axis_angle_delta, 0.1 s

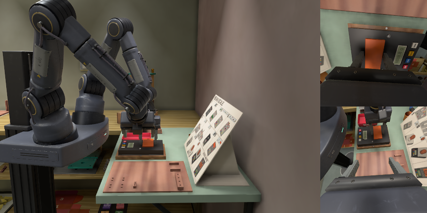R 388 -130 159, -14 69 -71, 98 20 0, 90. L 373 99 49, 0 1 -100, -98 -19 0, 57. Base. Camera 616 -1023 443, -16 97 -19, 99 17 1

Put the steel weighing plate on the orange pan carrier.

right position: 0.0 0.0 0.0
left position: 0.0 0.1 1.3; rotation: -0.85 -0.53 -0.08 0.1; gripper: 6.4
base: 0.0 0.0 0.0
